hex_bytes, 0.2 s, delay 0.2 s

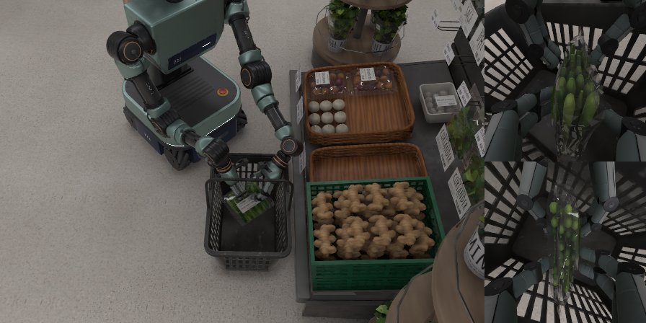R -9 1343 874, 32 94 -7, 45 -22 -87, 37, tips 0 -28 145, 12 28 146, -12 26 146. L 46 1376 884, -61 64 -47, -45 21 87, 37, tips 0 34 145, 12 -20 144, -12 -21 146. Camera 1556, 0 80 60, 100 0 0

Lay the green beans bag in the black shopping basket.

8017F97FB800800801D548007ED8098008008008008008008018008027FF800800D5580082C80F8007D58178007EA805
